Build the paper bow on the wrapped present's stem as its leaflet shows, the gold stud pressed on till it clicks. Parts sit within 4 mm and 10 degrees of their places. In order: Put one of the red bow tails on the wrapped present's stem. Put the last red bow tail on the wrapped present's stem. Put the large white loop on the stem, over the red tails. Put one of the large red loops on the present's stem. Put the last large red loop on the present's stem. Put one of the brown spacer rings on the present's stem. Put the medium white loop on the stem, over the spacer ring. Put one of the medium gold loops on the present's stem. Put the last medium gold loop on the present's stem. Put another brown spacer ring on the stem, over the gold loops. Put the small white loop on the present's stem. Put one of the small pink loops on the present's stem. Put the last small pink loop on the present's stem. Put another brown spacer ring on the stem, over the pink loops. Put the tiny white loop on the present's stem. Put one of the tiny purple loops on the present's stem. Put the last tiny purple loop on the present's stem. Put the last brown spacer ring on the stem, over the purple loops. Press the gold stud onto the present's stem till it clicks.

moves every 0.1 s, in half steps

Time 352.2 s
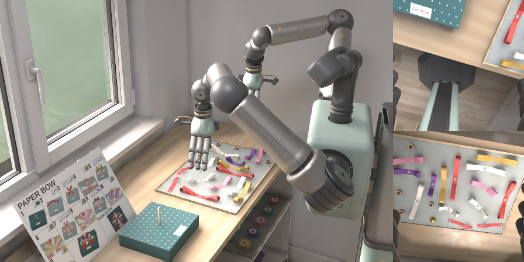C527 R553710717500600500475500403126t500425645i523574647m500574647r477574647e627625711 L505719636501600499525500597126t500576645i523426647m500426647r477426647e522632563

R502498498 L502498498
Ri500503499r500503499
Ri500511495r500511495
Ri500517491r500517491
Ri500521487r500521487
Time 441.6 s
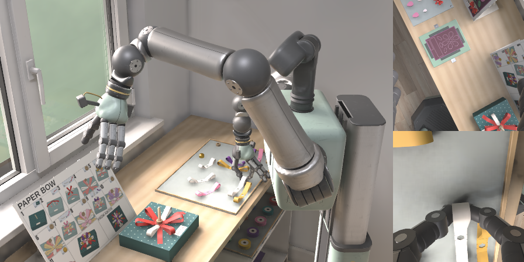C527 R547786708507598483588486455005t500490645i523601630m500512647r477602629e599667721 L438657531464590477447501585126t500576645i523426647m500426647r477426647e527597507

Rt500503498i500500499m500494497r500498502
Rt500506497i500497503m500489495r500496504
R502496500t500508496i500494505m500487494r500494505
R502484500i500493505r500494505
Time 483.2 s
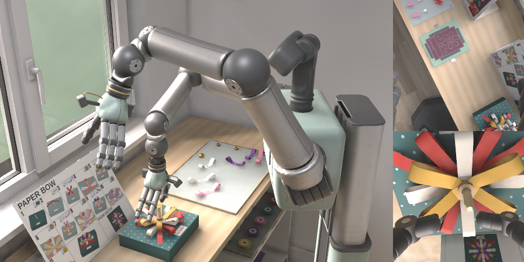C527 R465763627498600499458499409034t500473628i523600631m500525631r477600631e495664689 L439657531464590477447501585126t500576645i523426647m500426647r477426647e528596507

Rt500500501r500503498
hold
Ri500501499
hold
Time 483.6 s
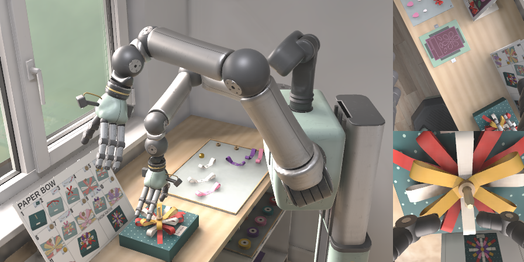C527 R465763627498600500458499409034t500473629i523602630m500525631r477601631e496664689 L438657530464591477447501585126t500576645i523426647m500426647r477426647e528596507

Rt500495506m500506506r500502498
Rt500481515m500521515r500502498
Rt500465517m500537516
Rt500461511m500541509
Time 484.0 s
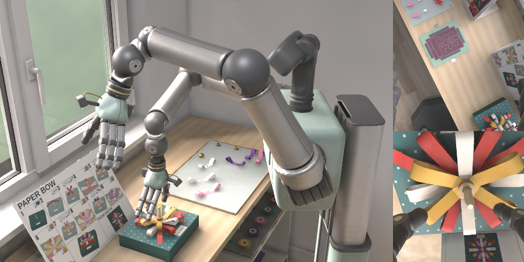C527 R465763627498600500458499409086t500450646i523602629m500554647r477601631e496664689 L438657530464591477447501585126t500576645i523426647m500426647r477426647e528596507

Rm500527502
Rt500481498m500513499
hold
hold
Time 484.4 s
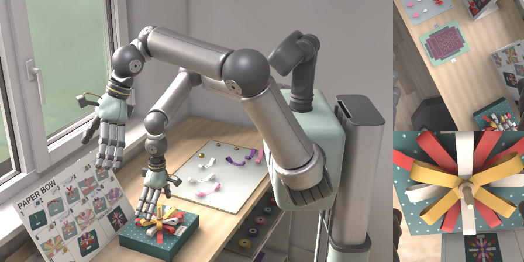C527 R465763627498600500458499409126t500426646i523602629m500574647r477601631e496664689 L438657530464591477447501585126t500576645i523426647m500426647r477426647e528596507

R502494502t500500499m500499500r500502498
R501488506t500505500m500495500e505486506
R502484520t500508500m500492500
R502484536500498502500t500510500m500490500
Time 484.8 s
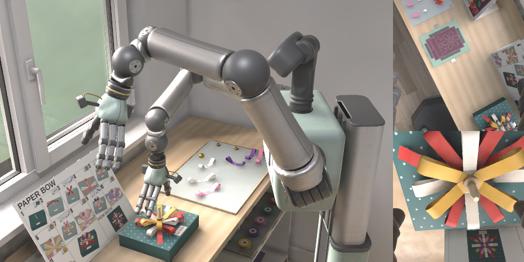C527 R465761630498600500458499409118t500431646i523602629m500567647r477600631e497662691 L438657530464591477447501585126t500576645i523426647m500426647r477426647e528597507

R504486554500494502500t500510499m500490499
R505490566500490500500t500508499m500490499
R508494574498486500500t500506499m500490499
R513498579498482500500t500506500m500490500
